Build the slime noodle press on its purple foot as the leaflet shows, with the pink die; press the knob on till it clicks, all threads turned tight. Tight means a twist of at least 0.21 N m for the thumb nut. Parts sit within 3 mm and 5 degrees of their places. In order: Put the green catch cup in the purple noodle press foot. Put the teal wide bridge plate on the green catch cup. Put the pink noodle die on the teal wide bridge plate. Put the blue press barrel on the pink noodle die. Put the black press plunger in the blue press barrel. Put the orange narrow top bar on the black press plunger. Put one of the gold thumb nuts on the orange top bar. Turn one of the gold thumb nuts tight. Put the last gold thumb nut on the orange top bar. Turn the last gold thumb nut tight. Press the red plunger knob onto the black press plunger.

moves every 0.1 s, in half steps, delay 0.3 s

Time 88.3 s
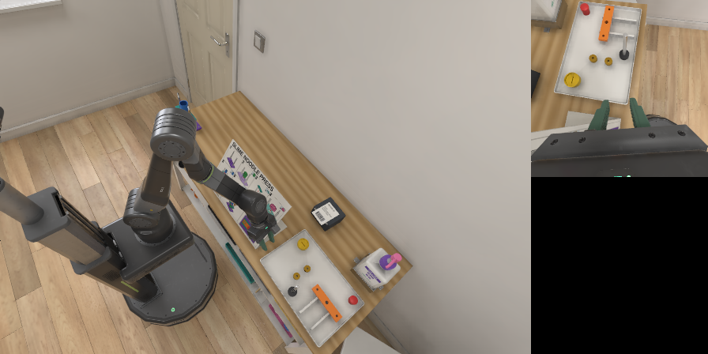C555 R531743336534588466433497426036e455619364

R567526423494514492500
R550532443496508494500
R531534464
R516520484
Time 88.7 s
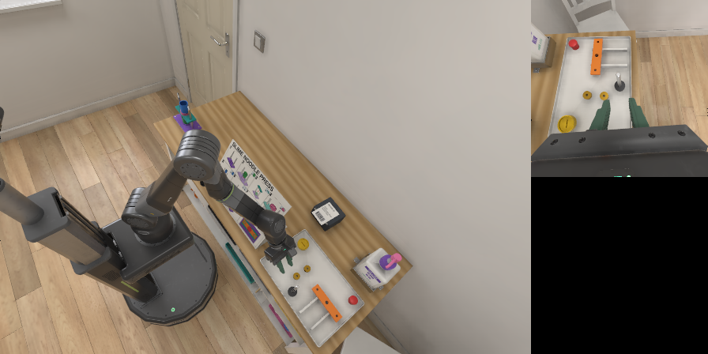C555 R550748314535583457422500437033e473629354

hold
R500498500
hold
hold
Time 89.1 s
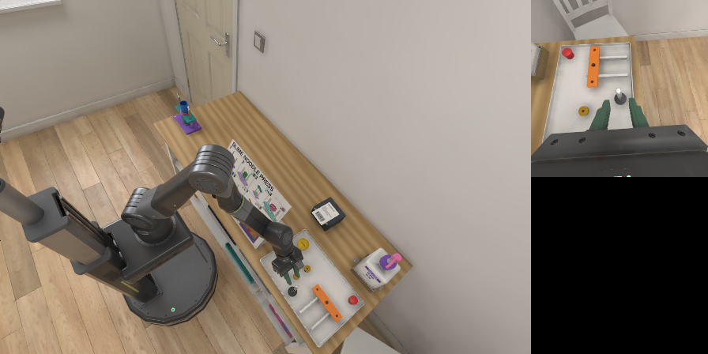C555 R554752309535582455421500438033e478633351

hold
R499498504
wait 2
R497498501
hold
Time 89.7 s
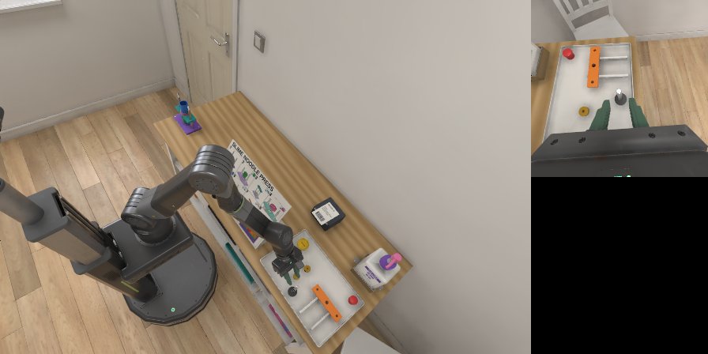C555 R554752309535582455422500438033e479634351

hold
R502510494
R507524485
R513536479501500498500
R516540476
R514538477
